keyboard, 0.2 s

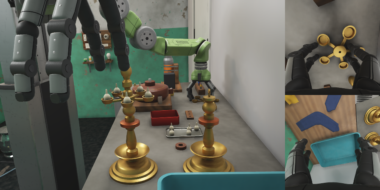R -69 49 289, 0 100 0, 31 0 95, 126, tips 18 -74 147, 18 74 147, -18 74 147, -18 -74 147. L 272 377 1237, 0 100 0, 92 0 -39, 77, tips 19 46 147, 18 -46 147, -18 -46 147, -18 46 147. Base. Camera 391, -2 27 96, 100 6 0

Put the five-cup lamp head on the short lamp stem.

L> f1 x1
